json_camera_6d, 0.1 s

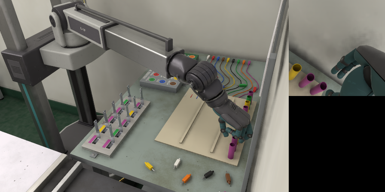R 282 124 847, 7 82 57, 88 23 -43, 32, tips 15 24 122, 24 71 123, 6 71 123, -9 31 78, -19 32 71. Base. Camera 1517, -7 -82 -57
{"arm": {"position": [0.282, 0.124, 0.847], "rotation": [0.477, -0.531, 0.701, 0.876, 0.226, -0.425], "gripper": 0.032, "thumb": [0.015, 0.024, 0.122], "index": [0.024, 0.071, 0.123], "middle": [0.006, 0.071, 0.123], "ring": [-0.009, 0.031, 0.078], "little": [-0.019, 0.032, 0.071]}, "base": [0.000, 0.000, 0.000]}

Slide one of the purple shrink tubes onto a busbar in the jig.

{"arm": {"position": [0.283, 0.128, 0.850], "rotation": [0.477, -0.531, 0.701, 0.876, 0.226, -0.425], "gripper": 0.032, "thumb": [0.015, 0.023, 0.122], "index": [0.024, 0.071, 0.123], "middle": [0.006, 0.071, 0.123], "ring": [-0.009, 0.031, 0.077], "little": [-0.018, 0.032, 0.071]}, "base": [0.000, 0.000, 0.000]}
